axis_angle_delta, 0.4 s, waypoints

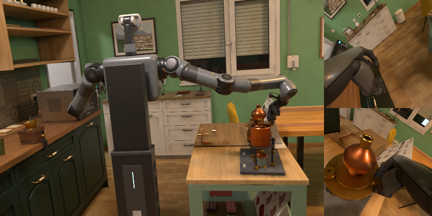R 178 -756 1005, -2 19 -98, 99 13 0, 16, tips 16 30 123, 25 64 124, 6 63 124, -13 40 65. L 521 351 1168, 0 0 -100, -100 9 0, 17, tips 17 -23 108, 26 -69 109, 6 -44 75, -13 -40 67. Base. Camera -1575 -388 1464, 97 14 -20, 13 -99 -8

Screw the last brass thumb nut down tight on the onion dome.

right position: -0.1 0.1 0.3; rotation: 0.19 -0.05 -0.98 41.8; gripper: 0.1; thumb: 0.3 1.6 -0.4; index: -0.1 -0.9 -0.2; middle: 0.0 -0.6 -0.2; ring: 0.0 0.0 -0.4
left position: 0.0 0.1 0.0; rotation: -0.03 -0.32 -0.95 0.1; thumb: 0.0 0.1 0.0; index: 0.0 0.0 0.0; middle: 0.0 0.0 0.0; ring: 0.0 0.0 -0.1
base: 0.0 0.0 0.0
